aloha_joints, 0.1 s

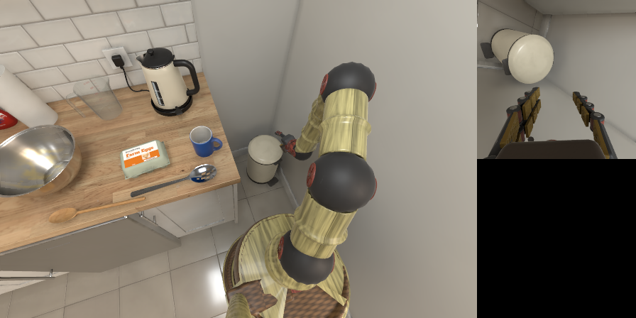R joints 32 30 41 102 -28 -41 -112, 596 -254 659, 72 -9 -68, 67 36 66, 66. Torso joints 98. Camera 41 168 1573, 48 -15 -87, -30 -95 0
[0.561, 0.529, 0.708, 1.786, -0.488, -0.715, -1.951, 0.50, 0.098]

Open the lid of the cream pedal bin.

[0.569, 0.645, 0.781, 1.700, -0.421, -0.853, -1.992, 0.50, 0.098]
